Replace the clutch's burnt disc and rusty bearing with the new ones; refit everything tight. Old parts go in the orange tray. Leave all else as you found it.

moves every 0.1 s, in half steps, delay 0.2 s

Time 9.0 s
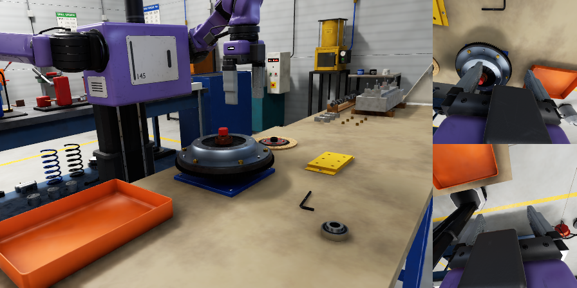C516 R363518396500600500435500424094e326486468 L516528435500600500435500424094e514465519

L479528563500500500467
L468540592
L460550617e544450578
L458556629e541456582
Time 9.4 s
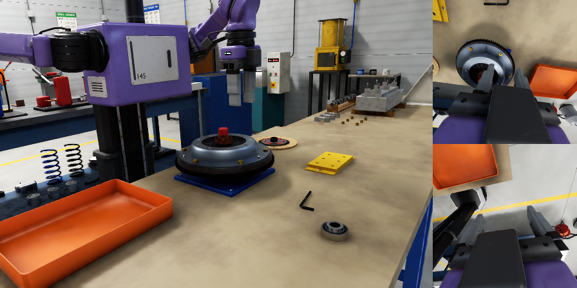C516 R363518395500600500435500424094e326486468 L512533444501600500435500424046e518459526

L458556627e534464575
L460552617e524470565
L469540590
L478526561
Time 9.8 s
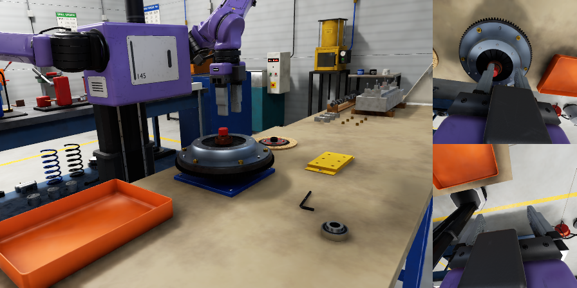C516 R363518396500600500435500424094e326486468 L505543466501600499435500424046e525451540

L489514531
L496506512
hold
hold
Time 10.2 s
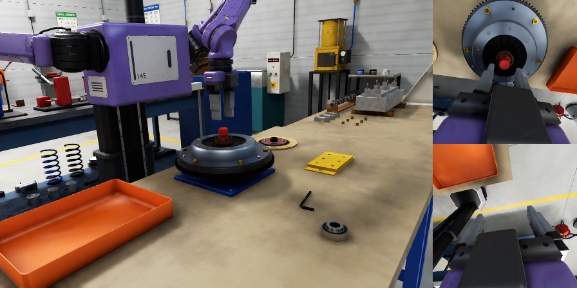C516 R363518396500600500435500424094e326486468 L502546474500600500435500424046e525449544

hold
L498520502
L497542504
L497552504
